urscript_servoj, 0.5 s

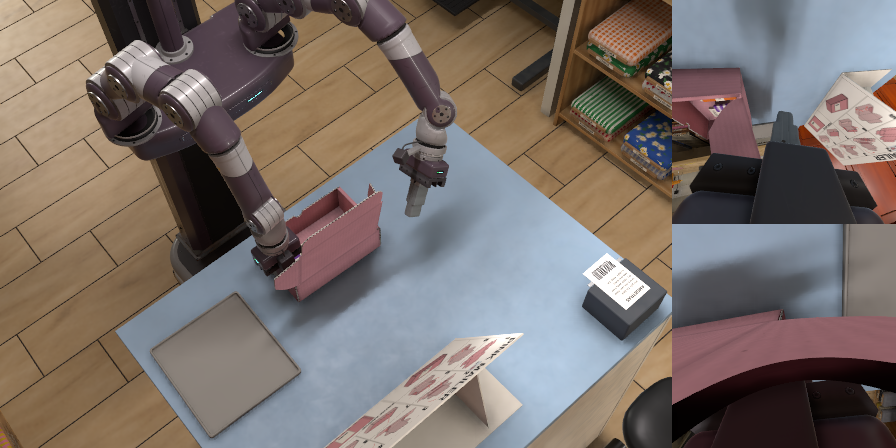R joints -9 42 25 90 2 16 10, 481 -118 57, 10 2 -99, -4 -100 -3, 13. L joints 10 52 5 82 53 45 32, 591 152 166, 25 -53 -81, 95 -4 31, 0. Torso joints 769. Base. Camera 1298 -513 1584, -46 31 -83, 63 77 -7
servoj([-0.1628, 0.7387, 0.4435, 1.5760, 0.0287, 0.2743, 0.1731]) # right
rq_move(220) # right
servoj([0.1682, 0.9027, 0.0847, 1.4342, 0.9308, 0.7769, 0.5631]) # left
rq_move(255) # left
set_torso([0.769])
set_base([0.000, 0.000, 0.0000])

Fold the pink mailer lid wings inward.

servoj([-0.1629, 0.7379, 0.4435, 1.5768, 0.0284, 0.2750, 0.1744]) # right
rq_move(255) # right
servoj([0.1755, 0.8667, 0.0938, 1.4680, 0.9421, 0.7791, 0.5454]) # left
rq_move(95) # left
